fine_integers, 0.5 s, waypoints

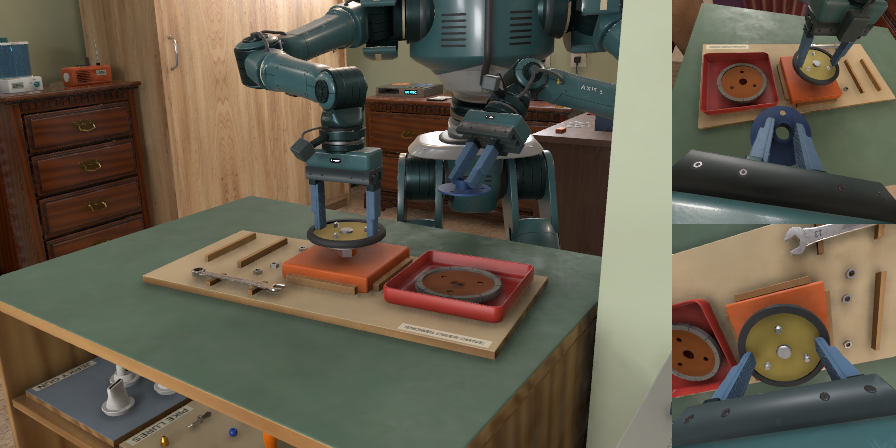R 529 -253 88, -1 0 -100, -42 -91 0, 83. L 432 -64 137, 49 -51 -70, -72 -69 0, 27. Base. Camera 1516 -156 396, -95 -11 -30, -10 99 -4
52898,-25315,8768,30677,-6691,-95,8283,43220,-6364,13666,24355,-10458,10207,2698,0,0,0

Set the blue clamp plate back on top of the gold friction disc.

52861,-25287,8300,30768,-6660,39,8576,43246,-6411,13746,24346,-10456,10221,40,1,3,2
